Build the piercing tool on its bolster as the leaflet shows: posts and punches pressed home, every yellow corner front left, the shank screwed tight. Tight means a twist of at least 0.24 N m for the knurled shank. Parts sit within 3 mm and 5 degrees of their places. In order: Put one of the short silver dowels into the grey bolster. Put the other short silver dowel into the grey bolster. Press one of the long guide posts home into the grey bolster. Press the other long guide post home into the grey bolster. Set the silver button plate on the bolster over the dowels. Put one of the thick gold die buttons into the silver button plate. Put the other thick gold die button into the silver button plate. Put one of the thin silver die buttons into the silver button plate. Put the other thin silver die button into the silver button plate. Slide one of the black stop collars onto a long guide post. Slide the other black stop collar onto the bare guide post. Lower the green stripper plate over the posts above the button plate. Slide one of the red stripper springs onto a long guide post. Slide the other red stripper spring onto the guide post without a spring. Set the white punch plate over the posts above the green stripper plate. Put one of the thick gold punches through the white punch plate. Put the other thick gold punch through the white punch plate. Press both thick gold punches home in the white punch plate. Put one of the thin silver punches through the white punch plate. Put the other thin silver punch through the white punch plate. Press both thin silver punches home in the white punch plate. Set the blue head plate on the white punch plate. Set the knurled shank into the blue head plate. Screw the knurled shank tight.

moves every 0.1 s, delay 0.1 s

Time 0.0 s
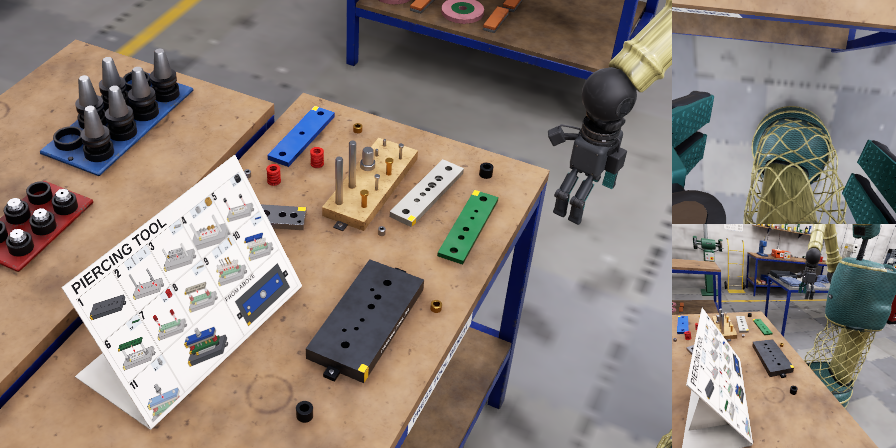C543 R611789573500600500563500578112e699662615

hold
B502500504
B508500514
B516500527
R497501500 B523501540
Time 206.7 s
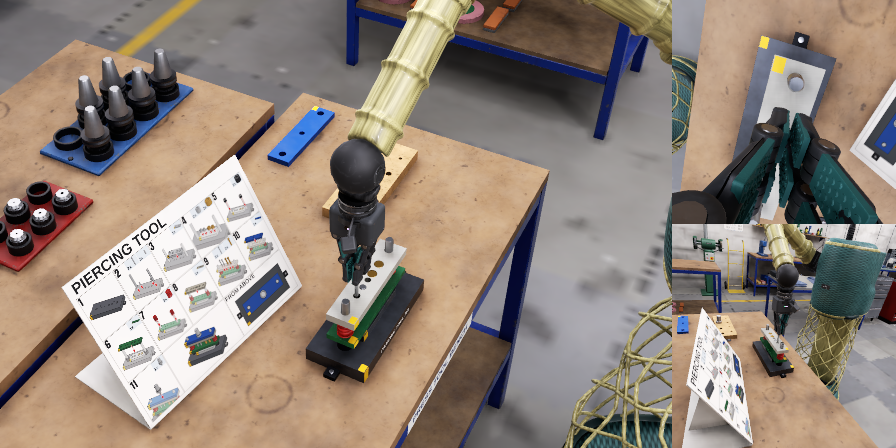C543 R508802543500600500412500547005e569683625

R501505500
R501505500
R500506499
R500506499
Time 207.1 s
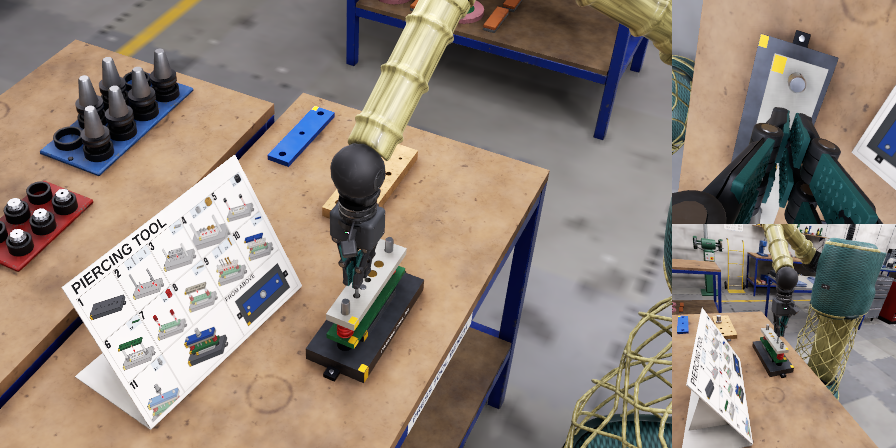C543 R508804543500600500412500547005e569684625

R500506500
R500505500
R500505500
R500505500e497505502
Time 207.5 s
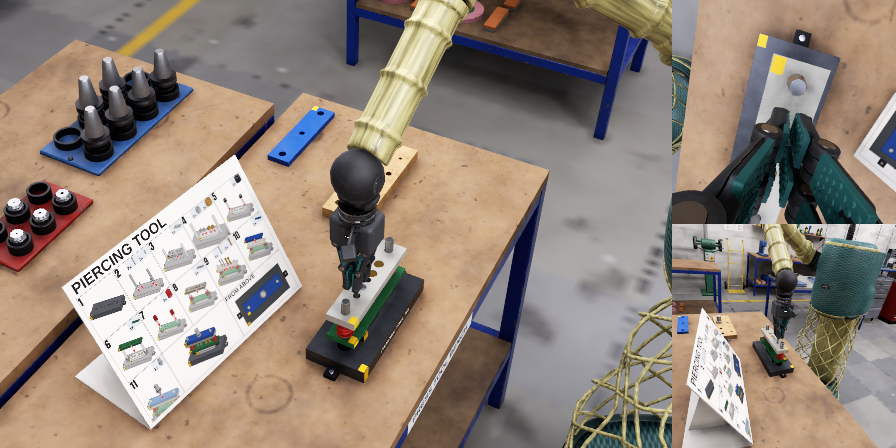C543 R508806543500600500412500547005e568685624

R500506500
R500506500
R501505500
R501505499
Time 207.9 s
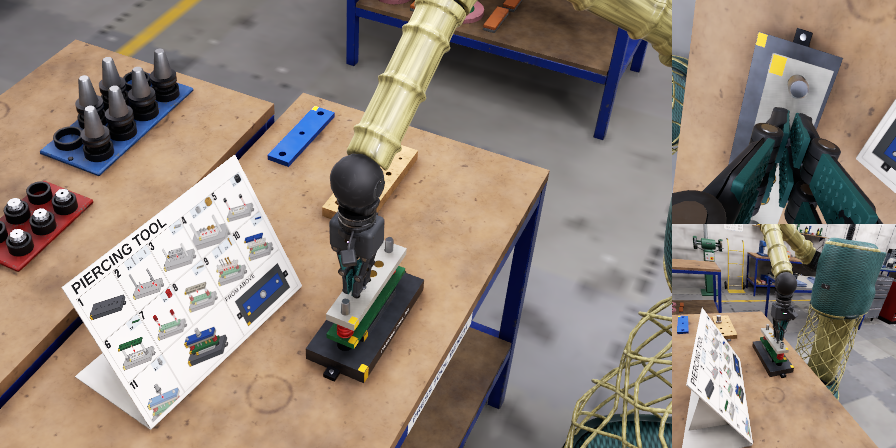C543 R508809543500600500412500547005e567687624

R500505499
R500506500500499500500
R500506500
R500506500
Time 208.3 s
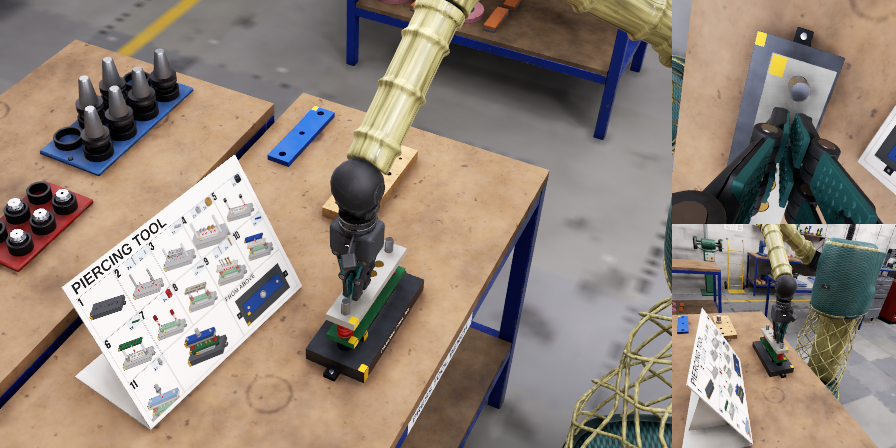C543 R508812543500600500411500546005e566688624

R500505500
R500505500
R500504500
R500503500
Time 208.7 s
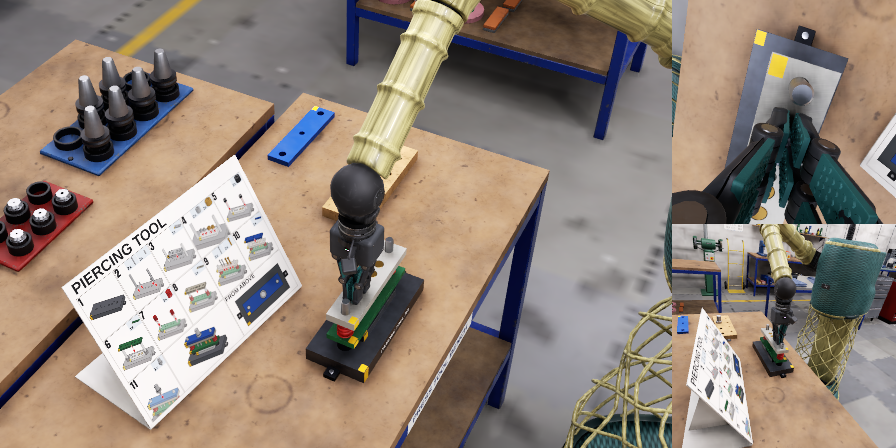C543 R508814543500600500411500546005e566689623

R500502500
hold
hold
R500501500500500500513
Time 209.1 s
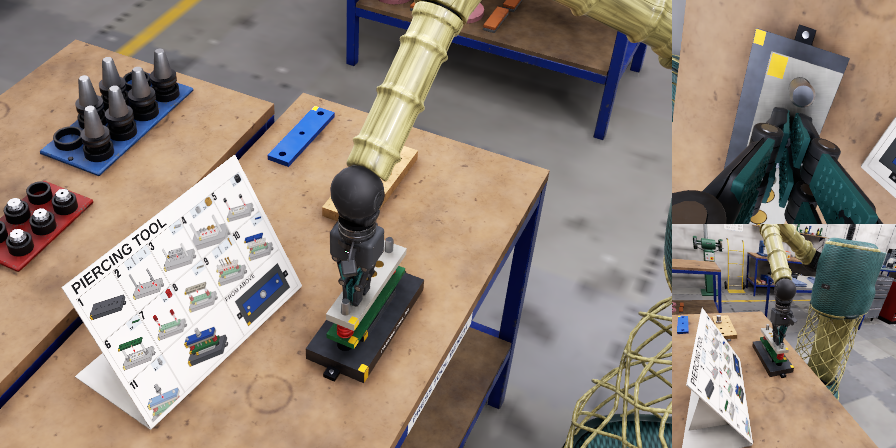C543 R508815543500600500411500546005e565690623

hold
hold
hold
R500499499
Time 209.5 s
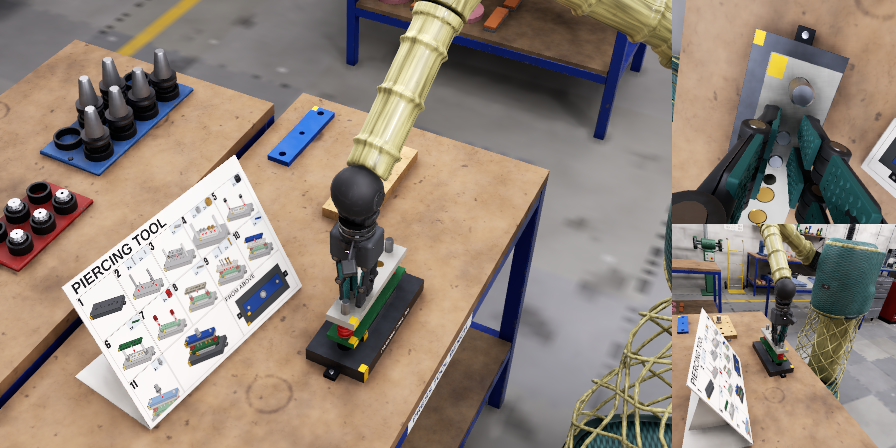C543 R508814543500600500411500546018e566690623

R500496499
R502495502
R505497508
R505500509
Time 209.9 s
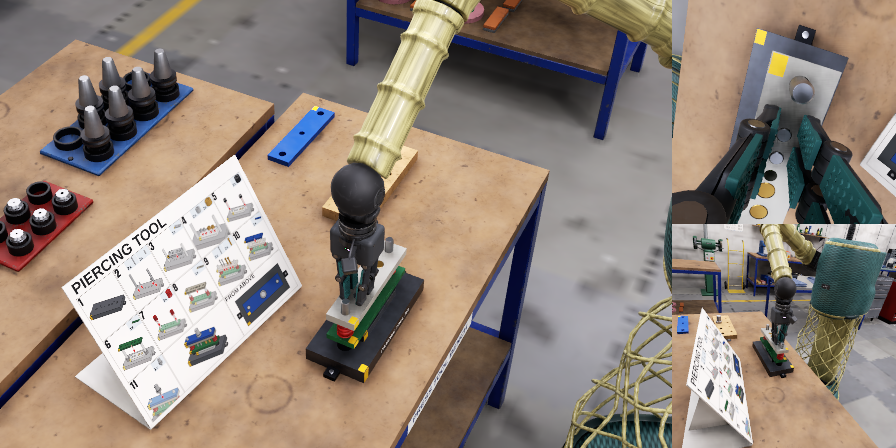C543 R509813544500600500411500546019e566688624

R503501505
hold
hold
hold
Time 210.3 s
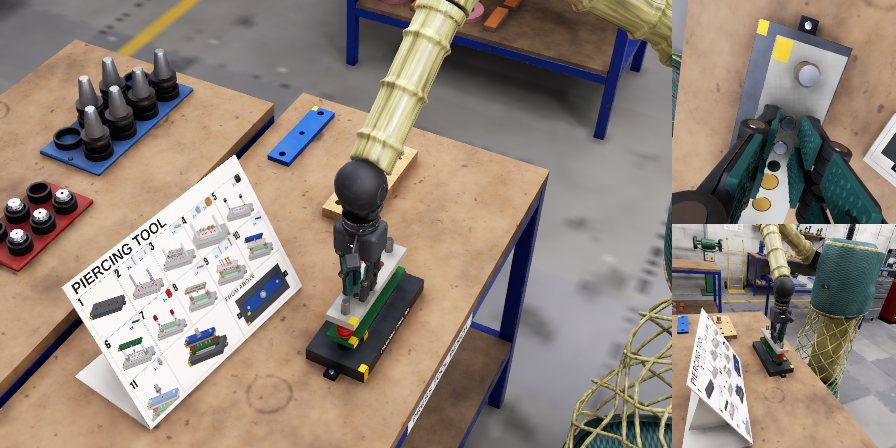C543 R509813545500600500411500546019e567688625

R500500500500500500481
R500500500
hold
hold
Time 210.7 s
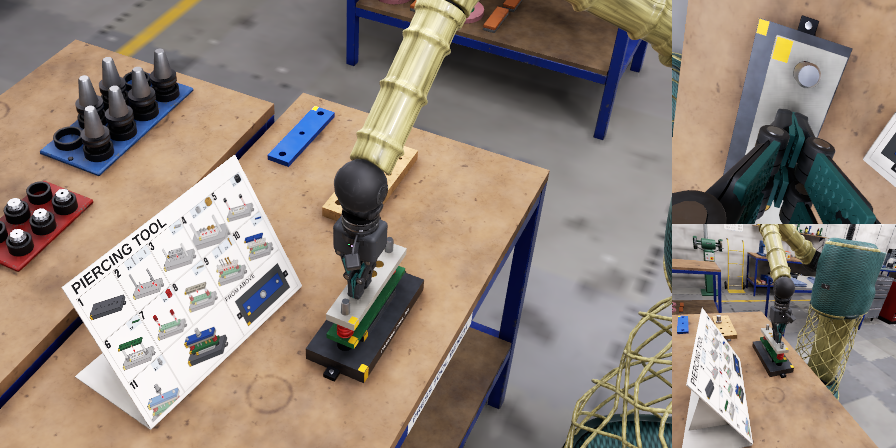C543 R509813545500600500411500546000e567688625

R500501500
R500505500
R500509499e497507501
R500512499
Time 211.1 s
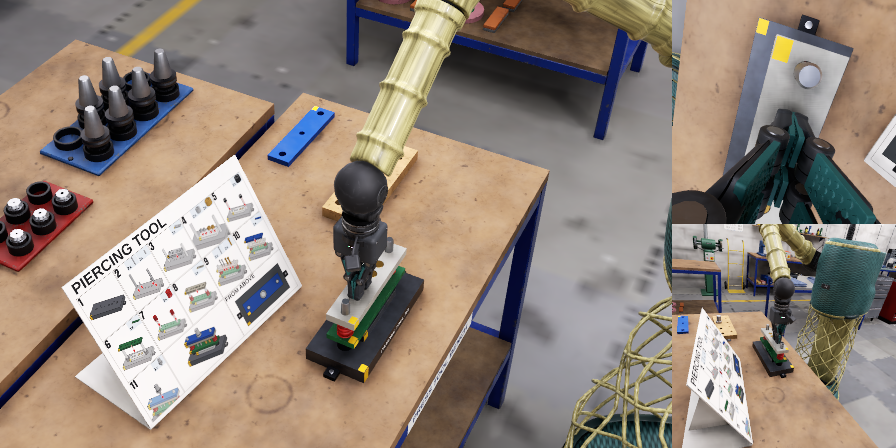C543 R509815545500600500411500546000e566688625

R501514500
R500518500
R500516500
R500511500
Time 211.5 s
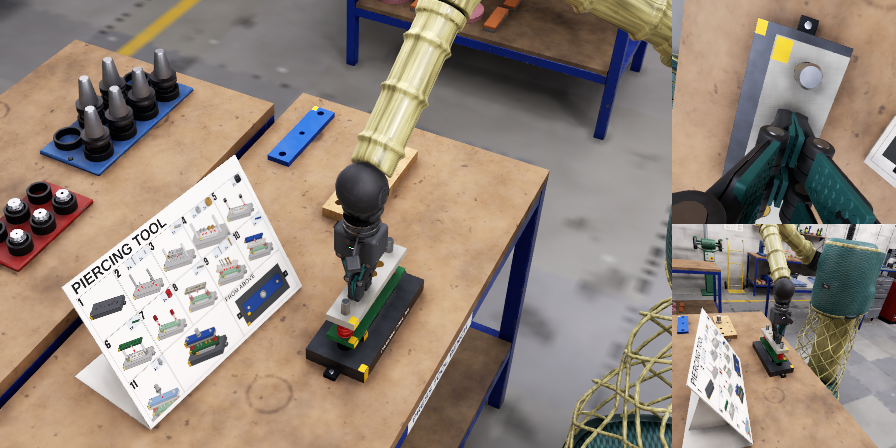C543 R509815545499600500411500546000e566689625

R500504500
R500497500
R500494500
hold
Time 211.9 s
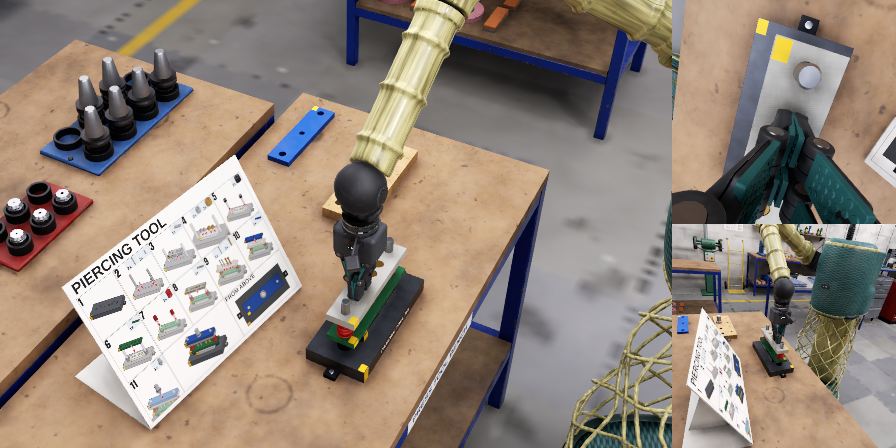C543 R509814545500600500411500546000e566689625

hold
hold
hold
hold
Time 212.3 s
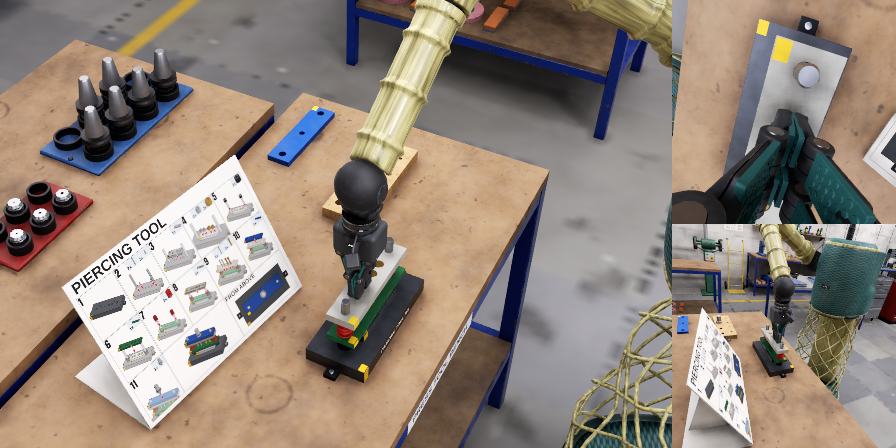C543 R509814545500600500411500546000e567688625

R501494500500501500540
R500489503500503500540
R497486514500509500540e507491513
R495485527500516500540e509489519
